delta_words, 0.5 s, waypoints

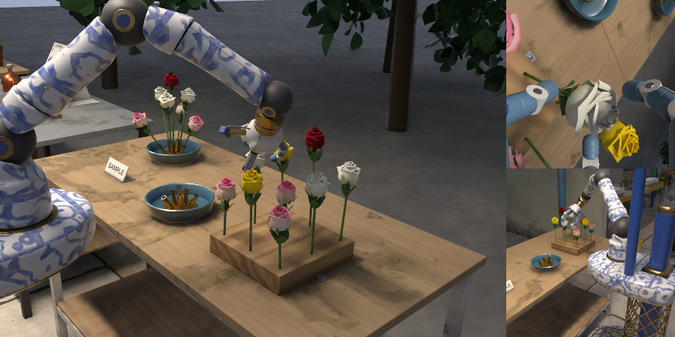R 16 429 1223, -13 73 67, 45 -56 70, 69, tips 0 -43 147, 37 21 147, -37 21 147. Base. Camera 611, 1 35 94, 100 -2 0

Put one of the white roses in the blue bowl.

R left 1 down 2 away 3 tipaway 0 close 11t500506500i495497500m506497500 B500500500
